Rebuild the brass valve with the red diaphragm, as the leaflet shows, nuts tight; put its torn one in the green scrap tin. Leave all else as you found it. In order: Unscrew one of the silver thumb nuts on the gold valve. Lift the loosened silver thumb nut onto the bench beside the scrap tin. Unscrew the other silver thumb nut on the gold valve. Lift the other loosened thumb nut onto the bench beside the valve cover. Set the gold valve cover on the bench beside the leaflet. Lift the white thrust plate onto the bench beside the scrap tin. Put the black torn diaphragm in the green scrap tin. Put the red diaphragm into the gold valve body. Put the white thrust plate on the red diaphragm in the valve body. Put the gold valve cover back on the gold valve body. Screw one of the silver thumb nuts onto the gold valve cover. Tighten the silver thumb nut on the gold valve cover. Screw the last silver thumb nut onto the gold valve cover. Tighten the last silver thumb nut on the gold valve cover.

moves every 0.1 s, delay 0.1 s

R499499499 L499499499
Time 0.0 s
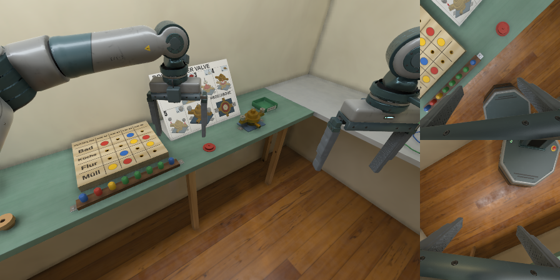C538 R584588334500600500400500504128e651534284 L478590373500600500600500496128e403531333

B502499503
B509497509
B518493518
B526490528
B534488536
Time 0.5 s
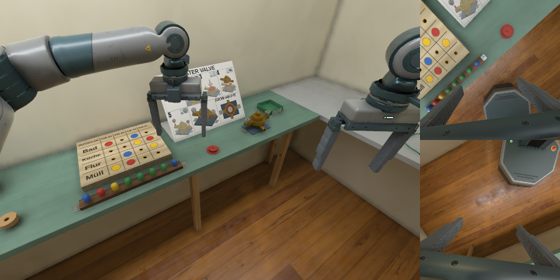C538 R584587335500600500400500504128e651534282 L478590373500600500600500496128e404531334

B541486543
B547484549
B550483554
B553482556
B555482558
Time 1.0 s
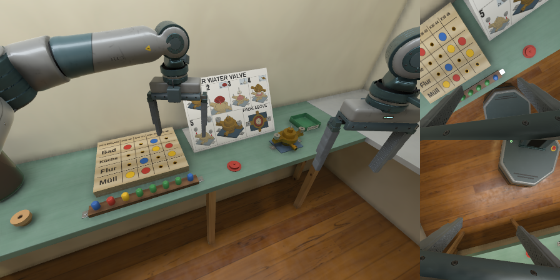C538 R584588334500600500400500504128e651534278 L477590373500600500600500496128e404531333

B555482558
B553482556
B550483553
B545485548
B539486542
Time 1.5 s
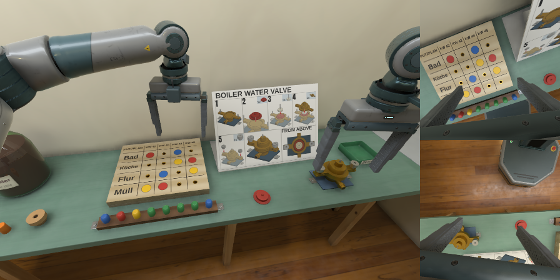C538 R583588334500600500400500504128e651534278 L477590372500600500600500496128e403530332

B532488535
B525491527
B516494517
B507497508
hold
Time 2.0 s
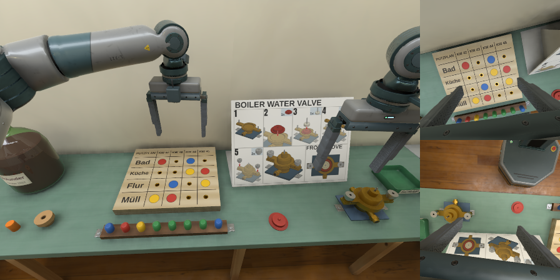C538 R584588333500600499400500504128e651534282 L477590372500600500600500496128e402530332

hold
hold
hold
hold
hold
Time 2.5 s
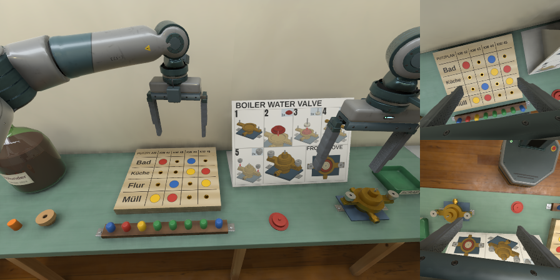C538 R584588334500600500400500504128e651534284 L478590373500600500600500496128e403531333

hold
R506499500500523500500
R514499501500545500500
R522500503500562500500e508500486
R526501503500567500490e509501484
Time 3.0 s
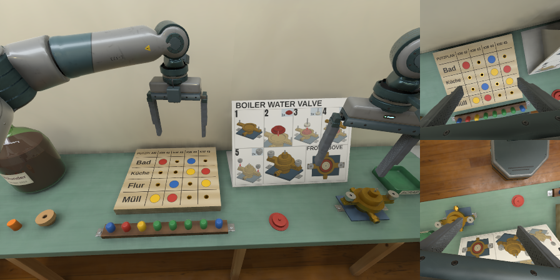C538 R587588334500600500406500534128e652534283 L478590373500600500600500496128e403530333

R528501503500569500500e509501483
R529502503500569500483e509502483
R529503503500569499500
R529504503500569499490
R529504504501569499500
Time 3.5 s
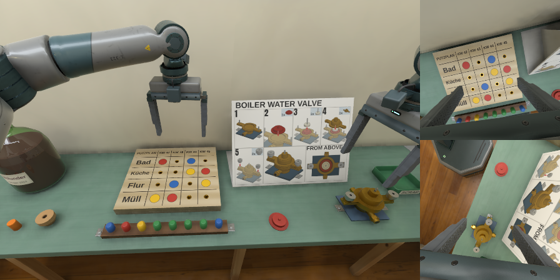C538 R599589336499600500480500598099e656535275 L478590373500600500600500496128e403530333

R529505503501569500490e506504487
R529507503500569500500e506503487
R528508503500569500490
R527509503500569500500
R527511503500569499491
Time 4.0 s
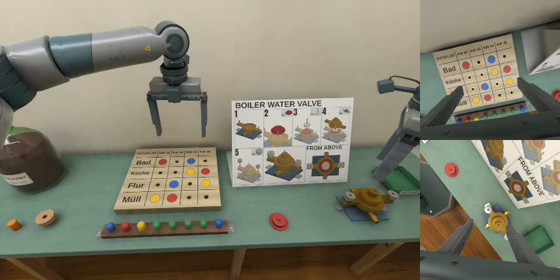C538 R611592338499600500573500568079e659537269 L478590373500600500600500496128e402531333

R526513503500570499500
R525515503500569499490e503504493
R523517502501569499500
R521519502501569499490
R516522501501569500500
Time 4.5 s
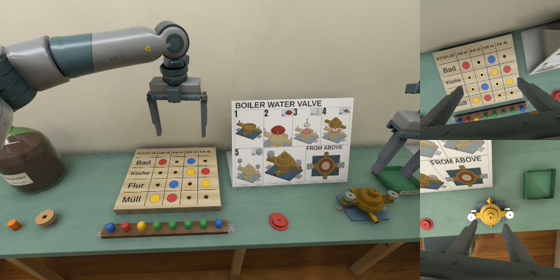C538 R623599340500600500596500473050e661540265 L477590373500600500600500496128e402531333

R512523501500569500500
R508522500500569500500e501503498
R504518500500566500500
R501510500500547500500
R500504499500525500500
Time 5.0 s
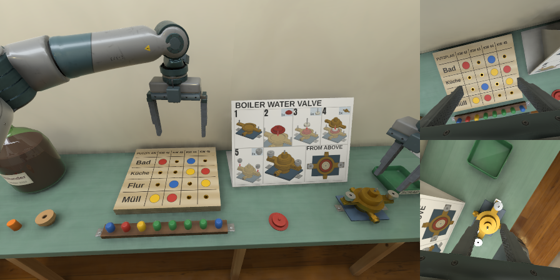C538 R627608340500600500530500405050e662542262 L477590373500600500600500496128e402531333

hold
hold
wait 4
R497497499
R497497498
hold
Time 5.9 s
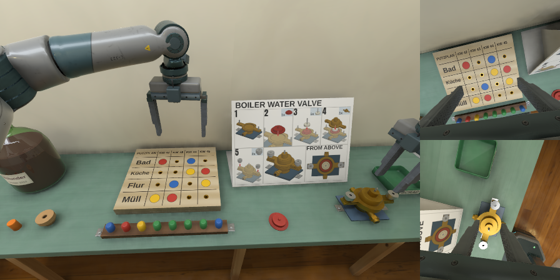C538 R627609340500600500517500401050e662543262 L477590373500600500600500496128e402531333

hold
hold
R510500500500517499500
R521502500500534499500
R529509499500546499500
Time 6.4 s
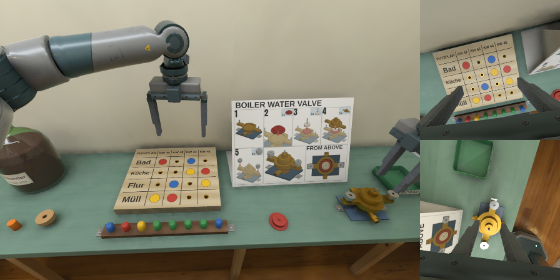C538 R628609340500600500507500400050e662543262 L477590373500600500600500496128e402531333

R530516499501549500488
R523521499501550500500
R514523499501548500500
R505525499500534499500e499503504
R501526499
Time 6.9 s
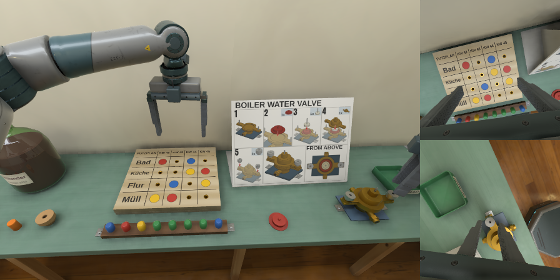C538 R638617340500600500441500419038e663546259 L477590373500600500600500496128e402531333

R500520499
R500513499
hold
R499501499500500500480
hold
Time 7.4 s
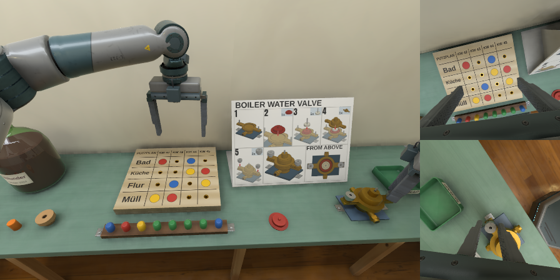C538 R639624340501600500433500425038e663547259 L477590373500600500600500496128e402530333

hold
hold
R500499500501496500500
R500499500501477500500
R500499500500455500490
R500499500500438500500
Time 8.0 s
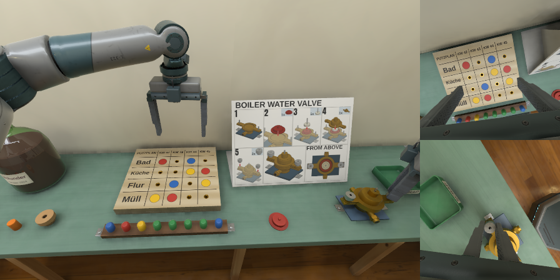C538 R639624340500600500439500421025e663547259 L477590373500600500600500496128e403531333

R499499500500431500500e499499503
R499499500500429500500
R499499500500428500500
R499499500500428500500
R499499500500428500500e499498503
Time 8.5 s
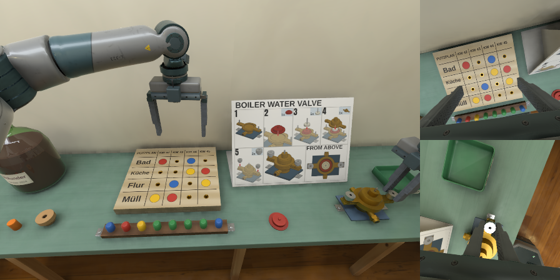C538 R639624340500600500530500405025e663548259 L477590373500600500600500496128e402531333

R500499500500428500500
R500499500500429500500
R500499500500429499500
R500499500500429499500
R500499500500428499500e499499503
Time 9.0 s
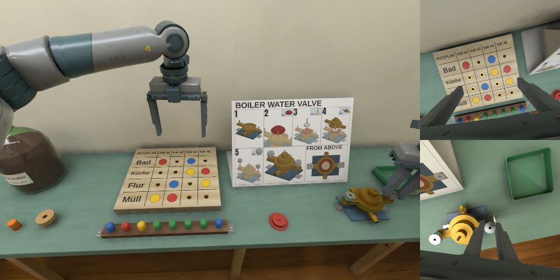C538 R639624340500600500598500478025e663548259 L477590373500600500600500496128e403531333

R500499500500428499500
R500499500500428499500
R500499500500429499500
R500499500500429499500e499499503
R500500500500429499500
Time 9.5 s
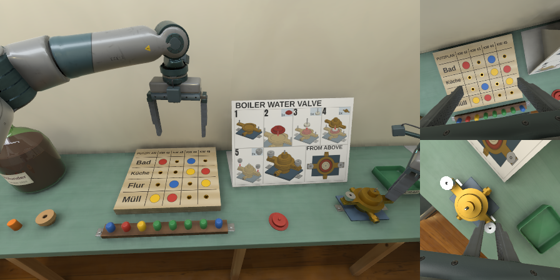C538 R639624340500600500568500574025e663548259 L477590373500600500600500496128e403531333

R500500500500428499500
R500500500500428499500
R500500500500428499500e499499503
R500500500500429499500
R500500500500429499500
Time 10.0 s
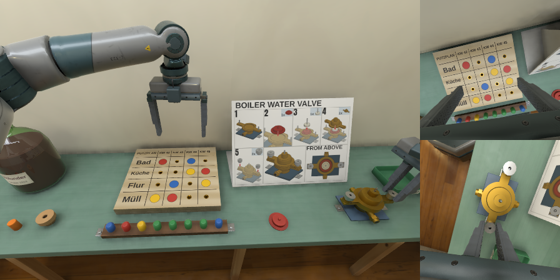C538 R639624340500600500470500595025e664548259 L478590373500600500600500496128e403531333

R500500500500429499500
R500500500500428499500
R500500500500432499500e499499503
R500500500500452499500
R500500500500478499510
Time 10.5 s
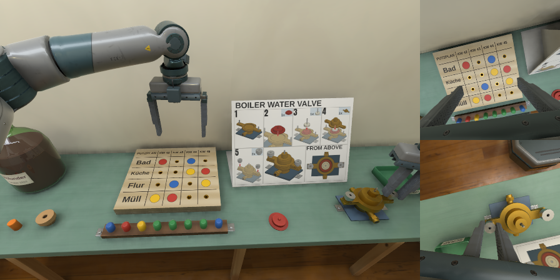C538 R639624340500600500403500523025e664549259 L478590373500600500600500496128e403531333

R500500500500513499508
R499499499500542500500
R499498499500561500500
R499498499501569500500e499499503
R499498499501571500500
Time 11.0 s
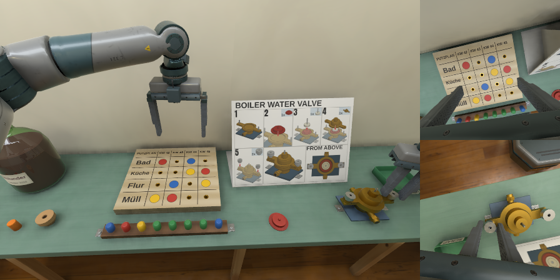C538 R639624340500600500409500541033e663549259 L477590373500600500600500496128e402531333

R499498499501571500500
R499499499500571500500e499498503
R499499499500571500500
R499498500500571500500
R499499499501571500500
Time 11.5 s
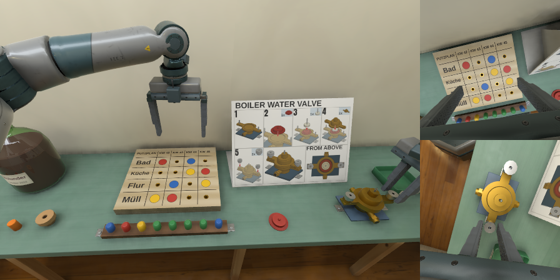C538 R639624340501600500489500599033e663548259 L477590373500600500600500496128e402531333

R499499499501571500500e499497502
R499499499501571500500
R499498499501571500500
R499498499500571500500
R499499499500571500500
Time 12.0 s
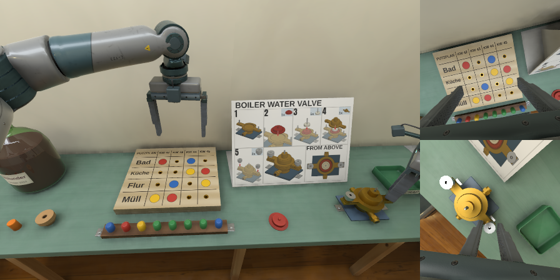C538 R639624340501600500581499559033e663548259 L477590373500600500600500496128e402531333

R499499499500571500500
R499499499501571500500e499499503
R499498499501571500500
R499498499501571500500
R499498499500571500500
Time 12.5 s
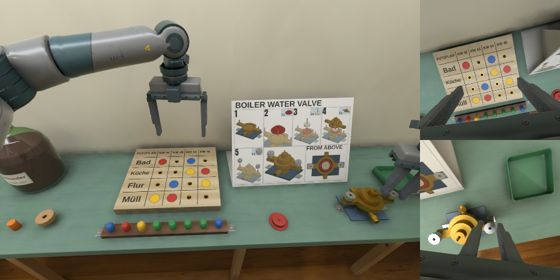C538 R639624340500600500591500460033e663548259 L477590373500600500600500496128e402530333

R500499499500571500500e499498503
R500499499500571500500
R499499499500571500500
R499498499500571500500
R499499499500571499500e499498503
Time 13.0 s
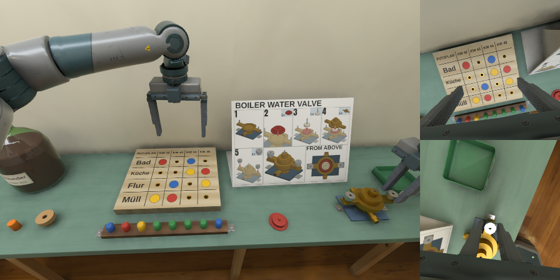C538 R639624340500600500511500401033e663548259 L477590373500600500600500496128e402531333

R499499499500567499500
R499499499500547500500
R499498499500525500500
hold
hold
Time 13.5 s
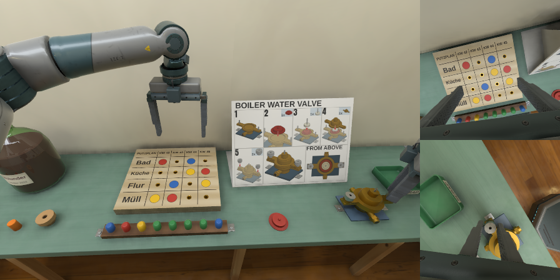C538 R639624340500600500435500424033e663548259 L477590373500600500600500496128e402531333

hold
hold
R499499500500477500485
R499499499500454500500
R499499499500436500500e499500503
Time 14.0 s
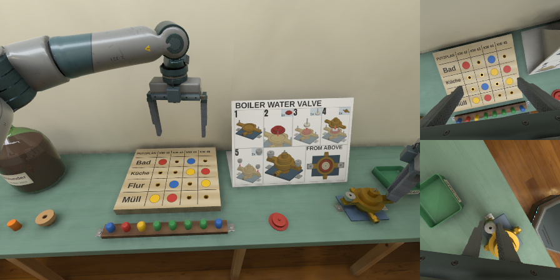C538 R639624340500600500444500417025e663548259 L477590373500600500600500496128e402531333

R500499500500431500500
R500499500500429500500
R500499500500429500500e499499503
R500499500500429500490
R500499500500429500500
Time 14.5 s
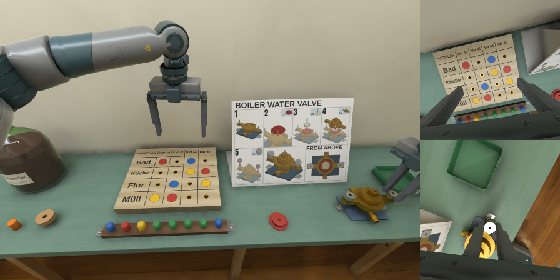C538 R639624340500600500540500408025e663548259 L477590373500600500600500496128e402531333

R500499500500429500500
R500499500500429500500e499499503
R500499500500429500500
R500499500500429500500
R500499500500429500500
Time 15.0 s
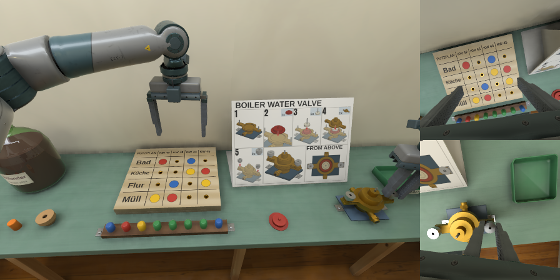C538 R639624340500600500599500489025e663548259 L477590373500600500600500496128e403531333

R500499500500429500500e499499503
R500499500500429500500
R500499500500429500500
R500499500500429500500
R500499500500429500500e499499503
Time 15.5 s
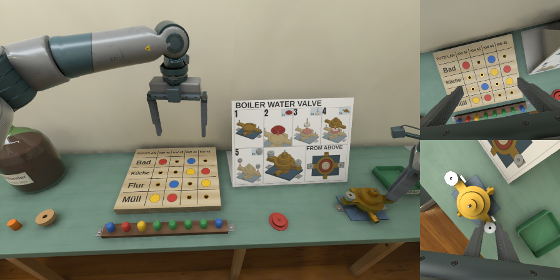C538 R639624340501600500560500580025e663548259 L478590373500600500600500496128e403531333

R500499500500429500500
R500499500500429500500
R500499500500429500500
R500499500500429500500e499499503
R500499500500429500500
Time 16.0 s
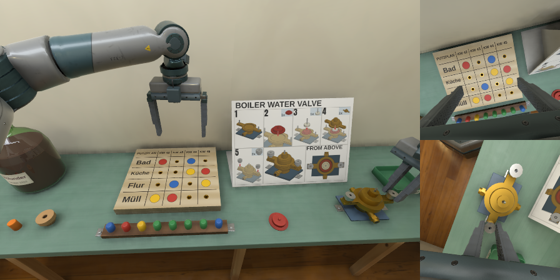C538 R639624340500600500460500592025e664549259 L478590373500600500600500496128e403531333

R500499500500429499500
R500499500500429499500
R500500500500433499500e499499503
R500500500500452499500
R500500500500478499510
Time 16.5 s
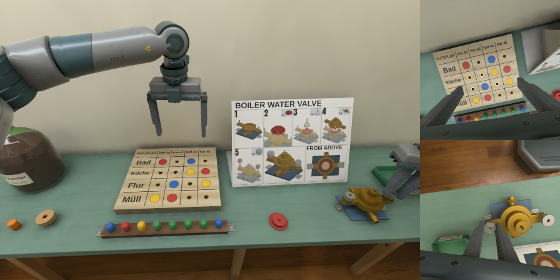C538 R639624340500600500401500515025e664549259 L477590373500600500600500496128e403531333

R500500500500514499508
R499499499500543499500
R499498499500561500500
R499498499501568500500e499499503
R499498499501570500500
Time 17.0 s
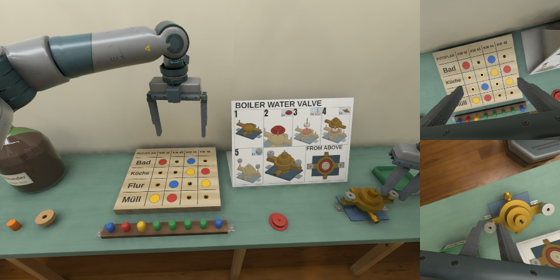C538 R639624340501600500413501550033e663549259 L477590373500600500600500496128e402531333

R499498499501571500500
R499499499500571500500e499498503
R499499499500571500500
R499498499501571500500
R499498499501571500500
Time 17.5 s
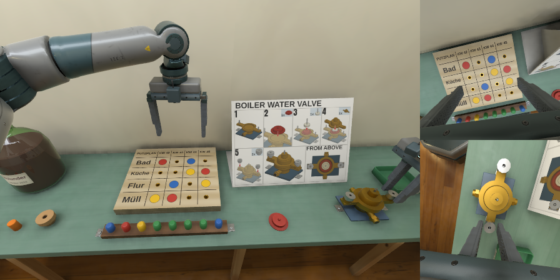C538 R639624340501600500499500600033e663548259 L477590373500600500600500496128e402531333

R499499499501571500500e499497502
R499499499501571500500
R499498499501571500500
R499498499500571500500
R499499499500571500500
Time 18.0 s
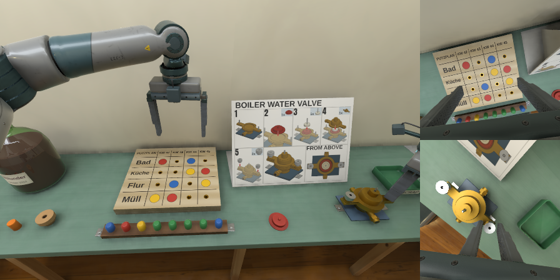C538 R639624340501600500586499551033e663548259 L477590373500600500600500496128e402531333

R499499499500571500500
R499499499501571500500e499499503
R499499499501571500500
R499498499501571500500
R499498499501571500500
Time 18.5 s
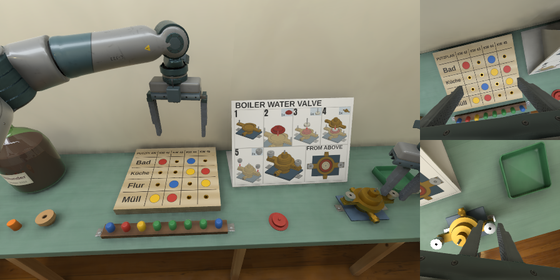C538 R639624340500600500587500451033e663548259 L477590373500600500600500496128e402531333

R499499499500571500500e499498503
R499499499500571500500
R499499499500571500500
R499498499500567500500
R500498499500548500500
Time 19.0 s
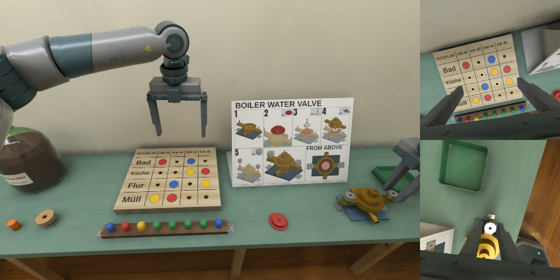C538 R639624340500600500501500400033e663548259 L477590373500600500600500496128e402531333

R500498499500522500485
R499499499500486500500e499496502
R499499499500457499500
R499499500500438499500
R499499500500431500500
